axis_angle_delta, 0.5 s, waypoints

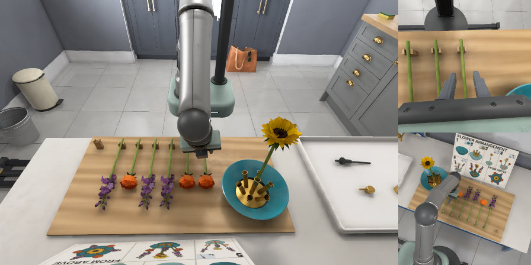R 458 53 80, -39 15 -91, 0 99 17, 32. Camera 868 17 593, -69 3 -72, 1 100 3

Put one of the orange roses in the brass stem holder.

position: -1.0 0.4 -4.6; rotation: 0.70 0.71 -0.09 0.1
